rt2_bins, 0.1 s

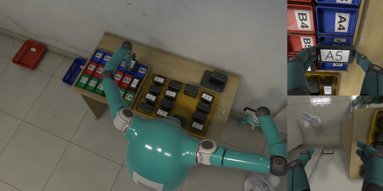R 349 -444 212, 0 -1 -100, 1 100 -1, 110, tips 0 -64 146, 12 63 146, -12 63 146. L 558 475 94, 1 -2 -100, 100 0 1, 94, tips 0 57 146, 12 -54 147, -12 -54 147. Base. Camera -323 -130 1753, 36 22 -90, 40 -91 -6

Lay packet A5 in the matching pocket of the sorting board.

0 128 128 128 128 128 128 31 128 128 128 128 128 128 128 128 128 128 128 120 128 128 128 95 128 128 128 128 128 128 128 128 128 128 128 128
